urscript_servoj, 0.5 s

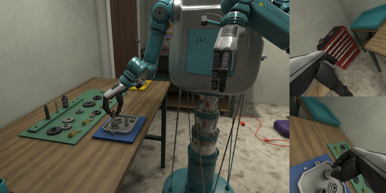R joints -7 17 -5 123 -19 -96 65, 354 -351 87, 2 -1 -100, 52 -86 2, 7, tips 15 34 124, 24 56 126, 7 57 125. L joints 63 18 -54 115 32 -111 63, 468 66 316, 0 0 -100, -100 0 0, 96, tips 15 12 123, 21 -106 124, 4 -106 125. Torso joints 419. Base. Camera 1014 95 471, -85 -38 -37, -40 91 -2
servoj([-0.1141, 0.3047, -0.0940, 2.1417, -0.3314, -1.6683, 1.1427]) # right
rq_move(235) # right
set_thumb([0.015, 0.034, 0.124]) # right
set_index([0.024, 0.056, 0.126]) # right
set_middle([0.007, 0.057, 0.125]) # right
servoj([1.1043, 0.3212, -0.9470, 2.0039, 0.5511, -1.9402, 1.1009]) # left
rq_move(0) # left
set_thumb([0.015, 0.012, 0.123]) # left
set_index([0.021, -0.106, 0.124]) # left
set_middle([0.004, -0.106, 0.125]) # left
set_torso([0.419])
set_base([0.000, 0.000, 0.0000])

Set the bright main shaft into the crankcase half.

servoj([-0.0858, 0.3291, -0.0479, 2.2142, -0.2836, -1.7475, 1.0770]) # right
rq_move(202) # right
set_thumb([0.015, 0.028, 0.125]) # right
set_index([0.024, 0.065, 0.126]) # right
set_middle([0.007, 0.065, 0.125]) # right
servoj([1.1051, 0.3201, -0.9473, 2.0026, 0.5510, -1.9403, 1.1008]) # left
